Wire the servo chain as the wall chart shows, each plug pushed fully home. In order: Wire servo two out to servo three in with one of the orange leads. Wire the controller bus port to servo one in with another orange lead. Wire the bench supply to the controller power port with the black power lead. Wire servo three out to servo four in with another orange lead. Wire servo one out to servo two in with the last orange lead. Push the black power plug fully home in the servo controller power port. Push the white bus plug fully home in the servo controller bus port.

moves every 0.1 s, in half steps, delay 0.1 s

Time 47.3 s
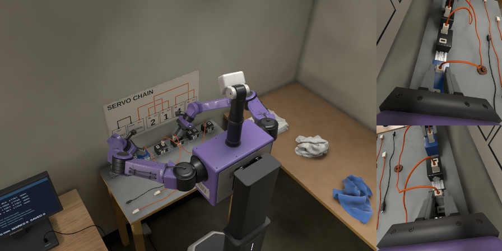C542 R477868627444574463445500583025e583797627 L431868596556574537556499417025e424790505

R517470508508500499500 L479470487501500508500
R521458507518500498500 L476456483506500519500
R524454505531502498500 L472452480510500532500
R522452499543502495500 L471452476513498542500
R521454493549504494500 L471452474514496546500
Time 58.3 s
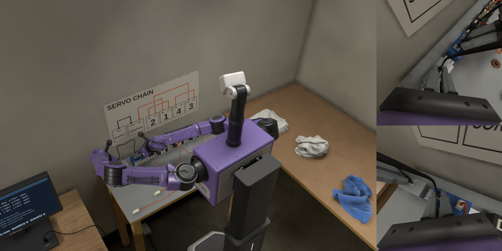C542 R422867589434571525537501593011e538813594 L399865575527577557590501456011e421781482

R496518499 L499532496
R498522500 L499538494
R498526502 L499544494
R498526502
L495538489
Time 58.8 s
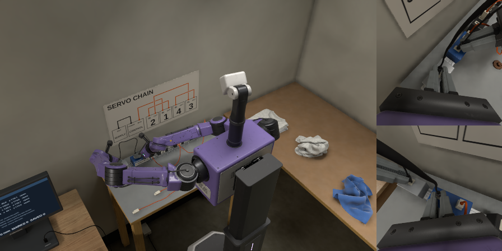C542 R422868589433569526536501593011e538814593 L400866576527576559590502456012e421782482

R496514501 L494528487
R496506501 L494520485
R496504501
hold
hold
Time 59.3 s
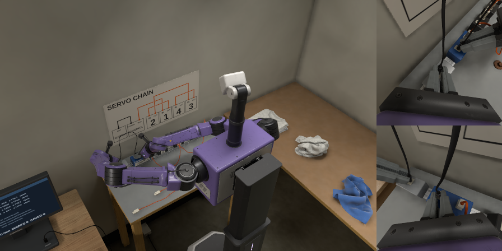C542 R422869589434571525536501593011e538814593 L400867577528576559590501456011e421782482

R498504502
hold
hold
hold
L492518481
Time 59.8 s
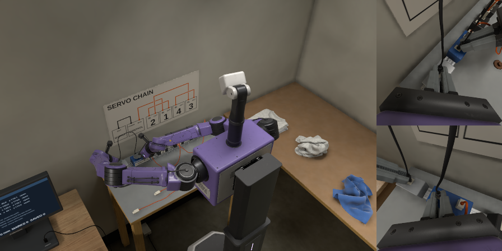C542 R422869589434571525536501593011e538814593 L399867576528576559590501456011e421782482

L491516477
L491514475
L492512481
L498512488
hold
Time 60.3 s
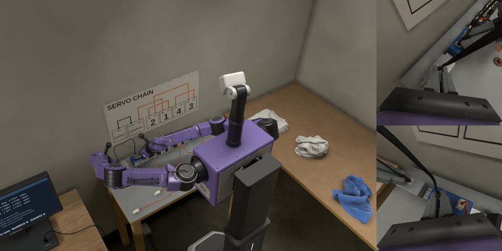C542 R421869589434571526537500593011e538814593 L398867573527577557590501456011e421782481

L502508498
L502512498
L502516498
L502520498
L502524498
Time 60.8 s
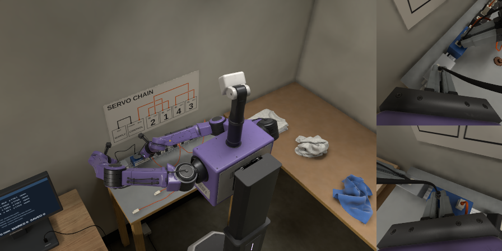C542 R421869589434571526537500593011e538814593 L398867573527577558590501456010e421782481

L502530498
L502536498
L502540498
L502538496
L501534494e499514504
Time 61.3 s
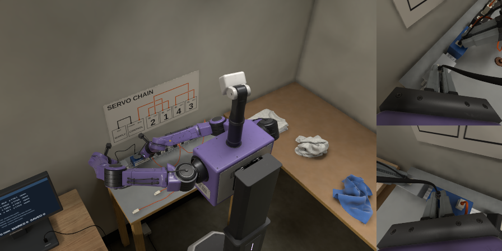C542 R422869589434570526536501593011e538814593 L398869574528576558590501456011e421784482

L499526494e500510500
L499518494
L499516494
hold
hold
